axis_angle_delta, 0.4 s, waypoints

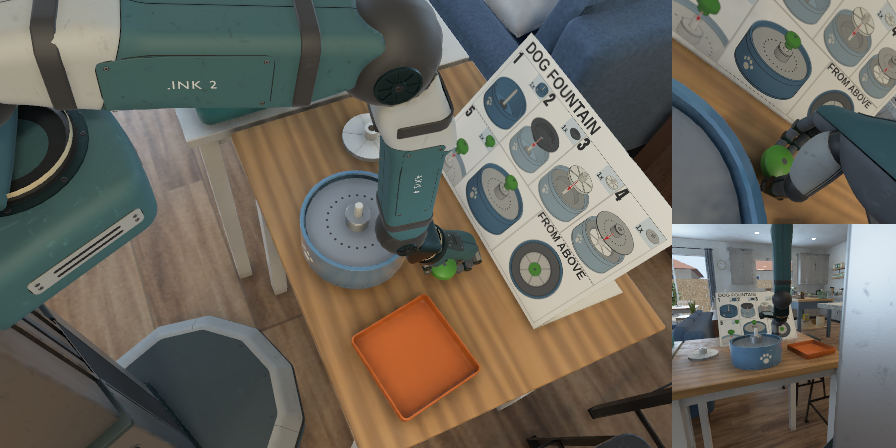R 503 -269 28, 0 0 -100, 84 -54 0, 40, tips 15 18 125, 22 72 126, 4 73 125. Base. Camera 55 -404 921, 36 32 -88, 71 -70 3

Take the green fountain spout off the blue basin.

position: -0.1 0.0 0.0; gripper: 4.7; thumb: 0.0 -0.5 0.0; index: 0.0 0.5 0.0; middle: 0.0 0.4 0.0
